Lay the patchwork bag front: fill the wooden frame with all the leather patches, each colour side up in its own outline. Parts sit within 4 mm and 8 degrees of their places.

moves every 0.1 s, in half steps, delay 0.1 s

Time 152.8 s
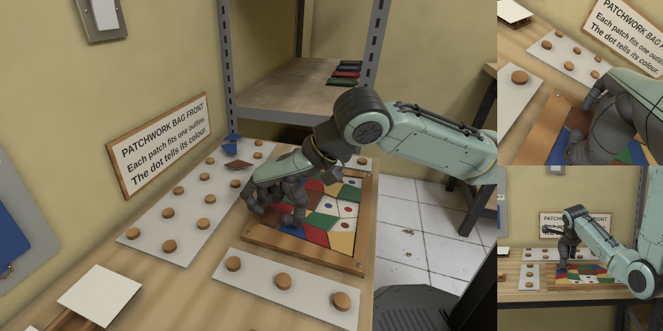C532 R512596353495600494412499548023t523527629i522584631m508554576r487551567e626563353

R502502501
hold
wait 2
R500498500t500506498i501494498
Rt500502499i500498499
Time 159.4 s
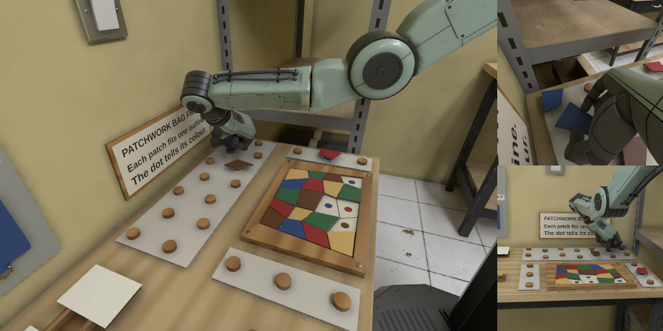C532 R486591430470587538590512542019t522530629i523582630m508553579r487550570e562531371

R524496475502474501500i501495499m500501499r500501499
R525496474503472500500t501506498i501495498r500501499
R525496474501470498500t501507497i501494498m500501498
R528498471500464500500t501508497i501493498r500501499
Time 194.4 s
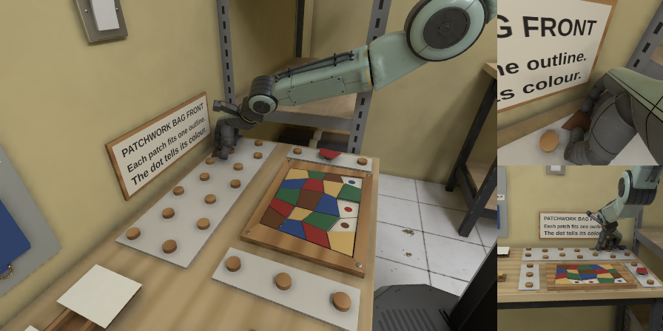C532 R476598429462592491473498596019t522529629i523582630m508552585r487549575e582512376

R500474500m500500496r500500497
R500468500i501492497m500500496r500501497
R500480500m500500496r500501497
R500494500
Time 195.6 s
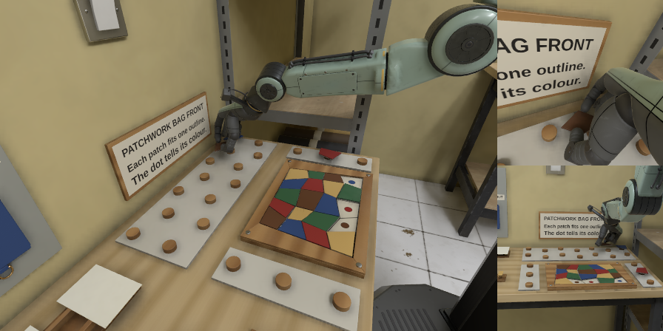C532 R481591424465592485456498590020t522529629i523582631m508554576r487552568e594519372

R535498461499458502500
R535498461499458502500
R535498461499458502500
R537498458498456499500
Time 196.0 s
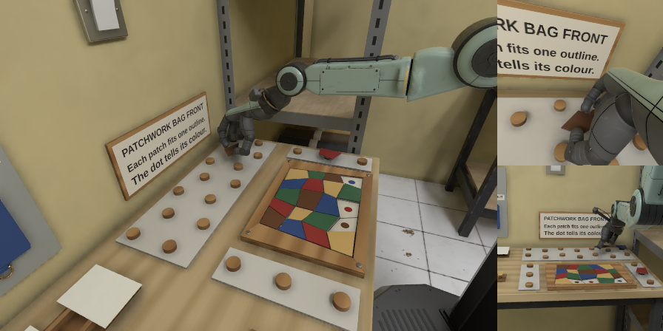C532 R489590415471592475430497572020t522529629i523582631m508554576r487552568e604523370

R540498455498452499500
R541498453499450502500
R545500449497446500500
R550498442498440499500
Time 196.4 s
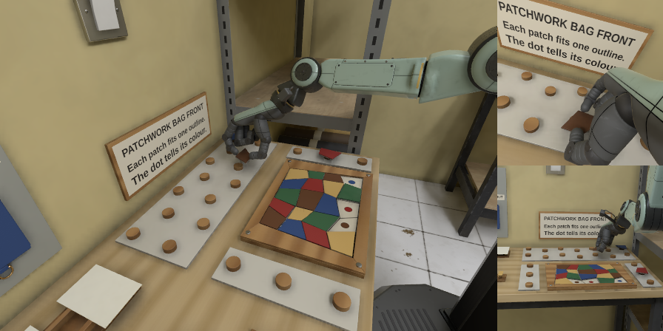C532 R499590404482592466409497541020t522529629i523582631m508554576r487552568e610525370

R553498437498436499500
R557502433498432499500
R559502427497426498500
R562502426497426498500
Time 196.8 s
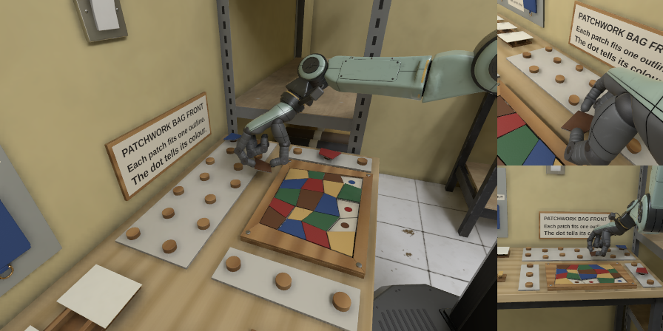C532 R514589387504593462401497484020t522529629i523582631m508554576r487552568e611525370

R562504426497426498500
R563506425497426498500
R560504425498426499500
R560506425500426497500
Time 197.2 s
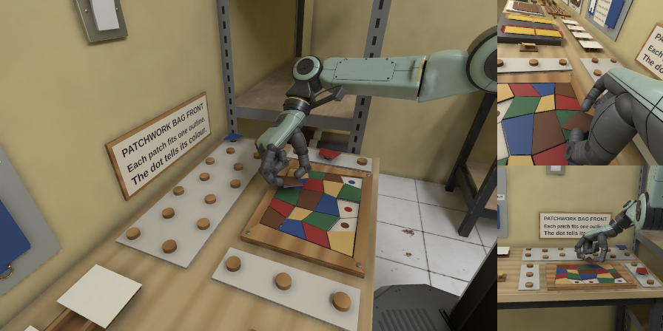C532 R526590373520593468420497440020t522529629i523582631m508554576r487552568e608525370

R563508425498426496500
R563508425498426496500
R562508426500428497500
R559508430500434497500
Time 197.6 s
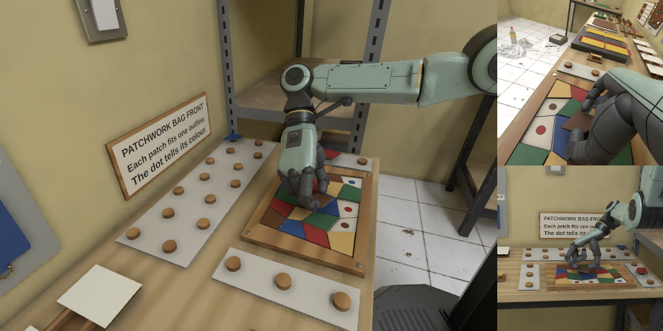C532 R542592355535593487470498405020t522529629i523582631m508554576r487552568e605524365

R552510439500444497500
R536512460500462497500
R519510479500480497500
R506504492500492497500
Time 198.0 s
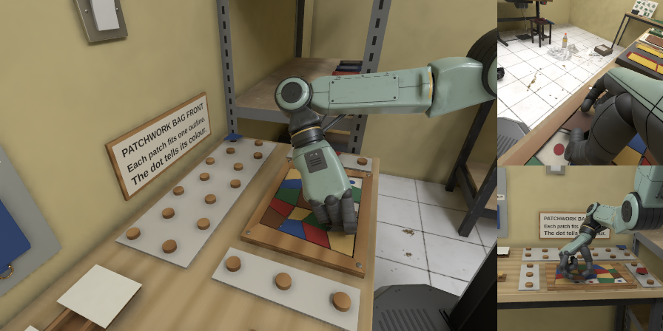C532 R548594348538592496493498400020t522529629i523582631m508554576r487552568e605525361

R501500498
R502500501498500499500
hold
R500500500
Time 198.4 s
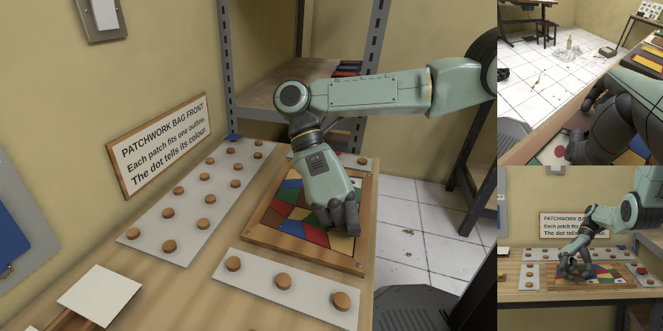C532 R549594348539592496495497400020t522529629i523582631m508554576r487552568e605525361

hold
R499504502501500506500
R500506503500502507500
R502506501499502504500
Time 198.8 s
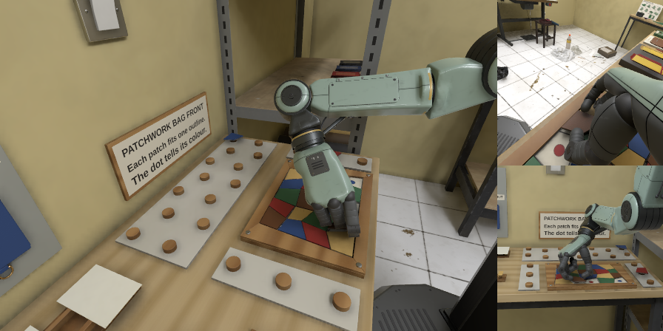C532 R549595348536593495494497400020t522529629i523582631m508554576r487552568e606525361

R500506500
hold
hold
hold
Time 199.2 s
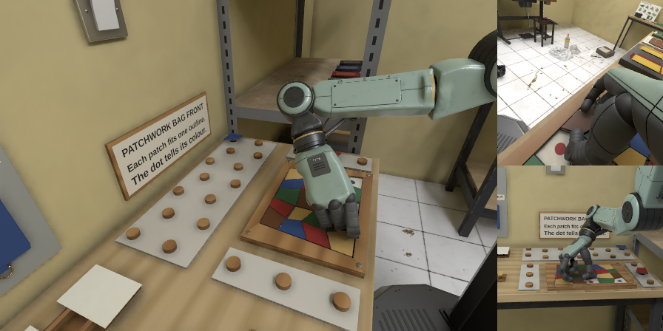C532 R548596348535593495494497400020t522529629i523582631m508554576r487552568e606525361

hold
Rt500505498i501495498
Rt500501500i500499500
Rt500499500i500501500
hold
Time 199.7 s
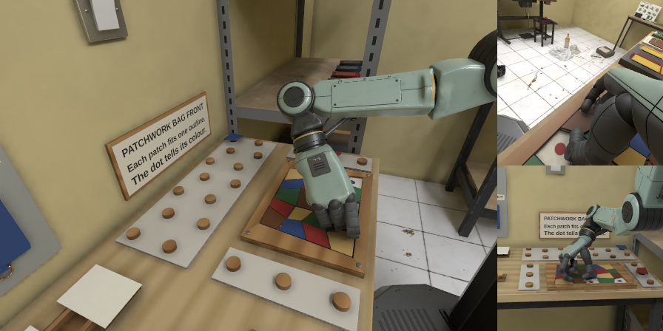C532 R548596348535593495494497400020t522529629i523582631m508554576r487552568e606525361

Rt500498500i500502500
Rt500496500i499505500m500499505r500498505
Ri499505499m500500507r500499506
Rm500500507r500499506
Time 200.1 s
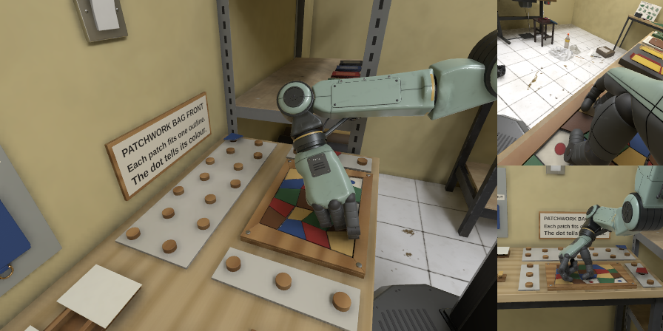C532 R549596348535593495494497400026t522525629i522587631m508553580r487551572e606525361

Rm500500507r500499506
Rm499499506r500498505
R500498500m499499505r500498504
R500494500
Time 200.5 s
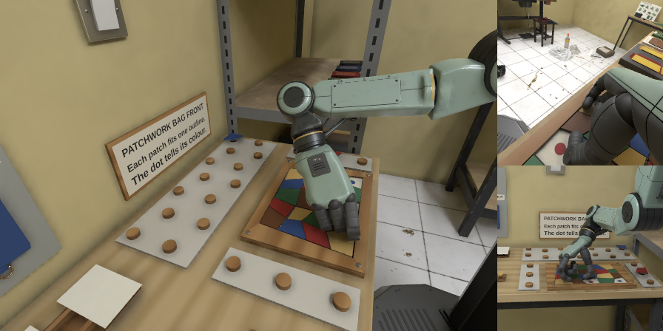C532 R548596348535593495494497400027t522524629i522588630m508552588r487549578e606525361

R500488500m500500501
R500484500r500500501
R499486502500502500500t500498499i500502500
R494490511500510500500
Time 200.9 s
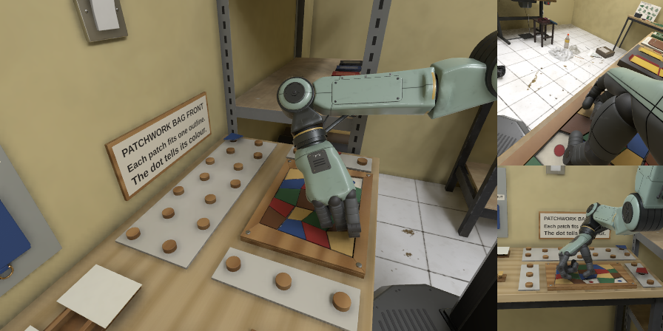C532 R548593348535593495493497400028t522524629i522589630m508552589r487548580e607525361

R486496527501524498500t500499500
R473496548500544497500
R464494563500562497500
R461492574500572497500
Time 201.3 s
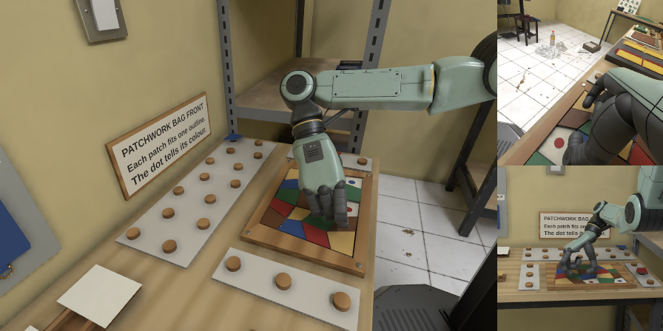C532 R544592356534593486469497405029t522523629i522590630m508552589r487548580e609525365

R459492577498576499500
R457492578500576500500
R457492578501578498500
R457492578498578499500
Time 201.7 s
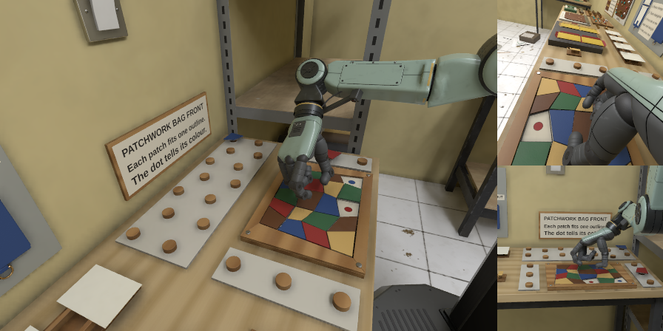C532 R533590374521592467418498443029t522523629i522590630m508552589r487548580e614526367

R457492578498578499500
R459492577500578500500
R460492575500578500500
R460492575499578502500
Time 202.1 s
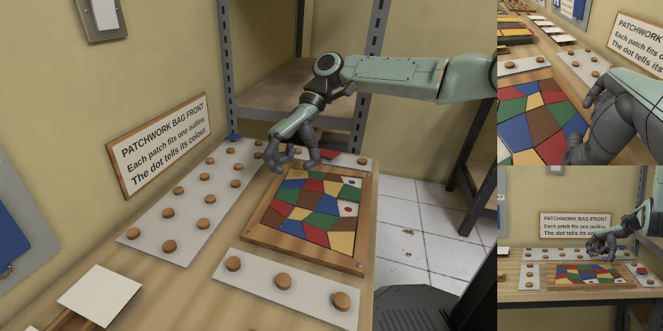C532 R524588388502591459400499491029t522523629i522590630m508552589r487548580e620528366

R461492571499574502500
R462492566500570503500
R465494559502564501500
R470494552502558501500
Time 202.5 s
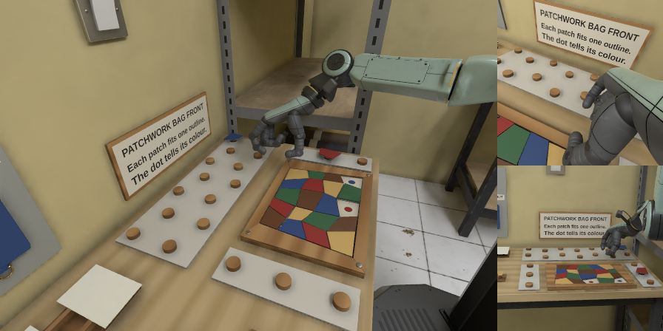C532 R515586404480590462410499545029t522523629i522590630m508552589r487548580e623528363

R471494548502552501500
R471494544500550503500
R473494542500548503500
R473494542502548501500
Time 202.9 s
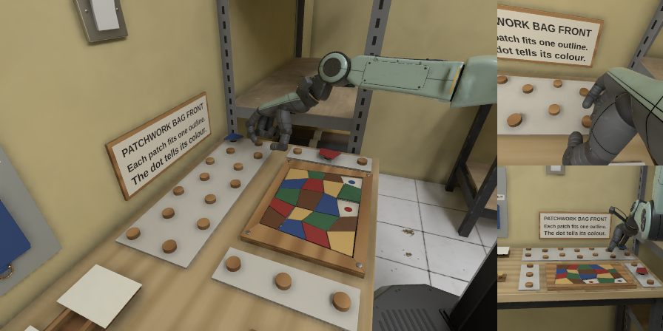C532 R508585415465589472435499576029t522523629i522590630m508552589r487548580e621528363

R474494540502546501500
R474496540502546501500
R472496539500546500500
R472494539500546500500
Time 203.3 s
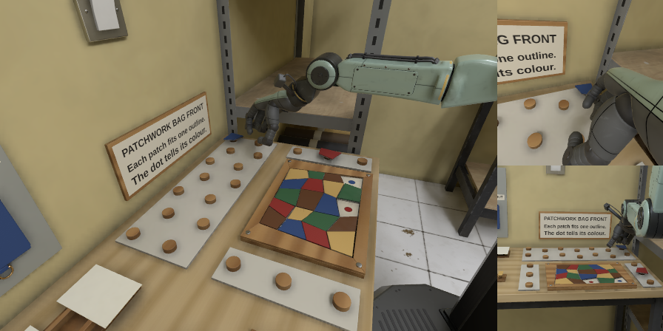C532 R503584425457589485465499594029t522523629i522590630m508552589r487548580e615527365

R473494542502546501500
R471494544502548501500
R469494544502552501500
R466494547503554500500
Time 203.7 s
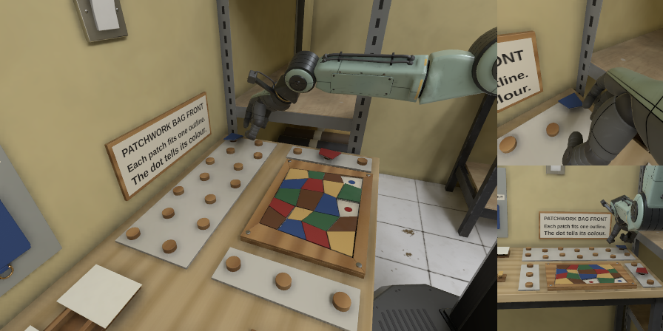C532 R497583435453588501500499600029t522523629i522590630m508552589r487548580e602523369

R469494544501548498500
R472494539500542500500
R475494536502542501500
R480494530502536501500
